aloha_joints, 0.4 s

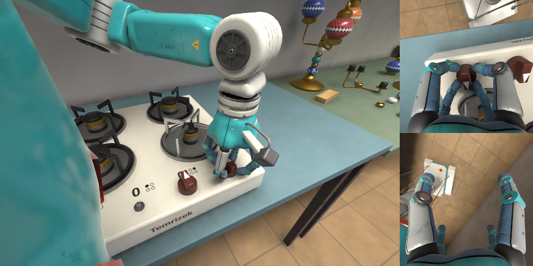R joints 91 103 -77 134 -69 86 -11, 304 -368 347, 1 1 -100, -49 -87 -1, 126, tips 0 -73 123, 72 0 123, 0 72 123, -72 0 123. L joints 40 51 -62 125 -122 90 -82, 315 213 79, -1 -1 -100, -92 -39 1, 33, tips 0 24 121, 24 0 121, 0 -23 122, -23 0 121. Torso joints 531. Base. Head 52 38. Camera 130 68 338, 49 62 -61, 78 -62 0
[0.696, 0.893, -1.081, 2.174, -2.124, 1.577, -1.431, 0.26, 0.000, 0.024, 0.121, 0.024, 0.000, 0.121, 0.000, -0.023, 0.122, -0.023, 0.000, 0.121, 1.584, 1.801, -1.339, 2.333, -1.212, 1.504, -0.194, 1.00, 0.000, -0.073, 0.123, 0.072, 0.000, 0.123, 0.000, 0.072, 0.123, -0.072, 0.000, 0.123, 0.531, 0.000, 0.000, 0.000, 0.902, 0.659]

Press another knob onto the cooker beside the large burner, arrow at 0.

[0.709, 0.901, -1.069, 2.190, -2.102, 1.592, -1.424, 0.32, 0.000, 0.028, 0.122, 0.028, 0.000, 0.122, 0.000, -0.028, 0.122, -0.028, 0.000, 0.122, 1.584, 1.802, -1.339, 2.334, -1.212, 1.504, -0.195, 1.00, 0.000, -0.073, 0.123, 0.072, 0.000, 0.123, 0.000, 0.072, 0.123, -0.072, 0.000, 0.123, 0.531, 0.000, 0.000, 0.000, 0.900, 0.658]
